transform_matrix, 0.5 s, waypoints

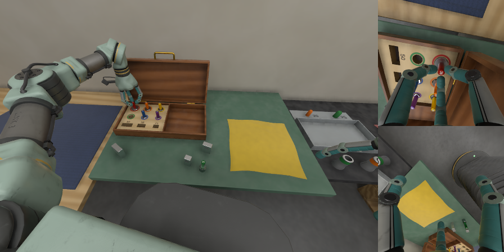R 336 -332 1057, 0 0 -100, -50 87 1, 142, tips 0 -82 147, 71 41 147, -71 41 147. L 591 439 923, -1 0 -100, 63 77 0, 17, tips 0 17 147, 15 -8 146, -14 -8 146. Base. Head 15 48. Camera 103 20 1387, 64 17 -75, 25 -97 0
right matrix: -0.868 -0.497 -0.002 0.336 -0.497 0.867 0.005 -0.332 -0.001 0.005 -1.000 1.057; gripper: 0.142; thumb: 0.000 -0.082 0.147; index: 0.071 0.041 0.147; middle: -0.071 0.041 0.147
left matrix: -0.774 0.633 -0.007 0.591 0.633 0.774 0.003 0.439 0.007 -0.002 -1.000 0.923; gripper: 0.017; thumb: 0.000 0.017 0.147; index: 0.015 -0.008 0.146; middle: -0.014 -0.008 0.146
base: 0.000 0.000 0.000
head: 0.255 0.839

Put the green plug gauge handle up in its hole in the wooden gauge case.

right matrix: -0.868 -0.496 -0.004 0.336 -0.496 0.868 0.011 -0.332 -0.002 0.011 -1.000 1.058
left matrix: -0.772 0.635 0.005 0.544 0.635 0.772 -0.002 0.359 -0.005 0.002 -1.000 0.966; gripper: 0.037; thumb: 0.000 0.026 0.146; index: 0.023 -0.013 0.146; middle: -0.023 -0.013 0.147
head: 0.252 0.839
